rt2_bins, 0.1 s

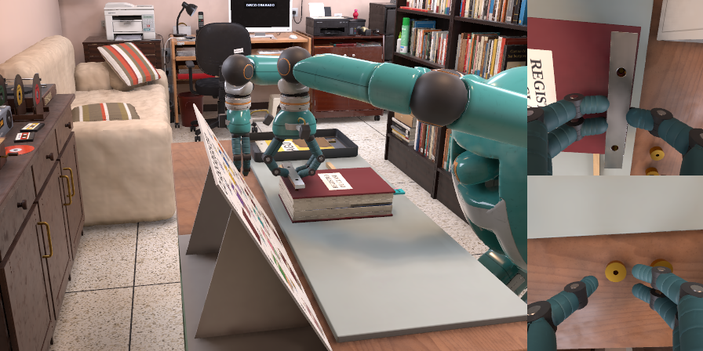R 639 -237 46, 0 -1 -100, 10 100 -1, 35, tips 0 -27 146, 12 26 146, -12 26 147. L 569 -34 83, 0 1 -100, 100 -10 0, 16, tips 0 19 129, 12 -13 130, -12 -14 130. Base. Camera 932 1011 488, -26 -90 -34, -96 27 0

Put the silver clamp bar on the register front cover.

0 128 128 128 128 128 128 184 128 128 128 128 128 128 128 128 128 128 128 126 128 128 128 253 128 128 128 128 128 128 128 128 128 128 128 128
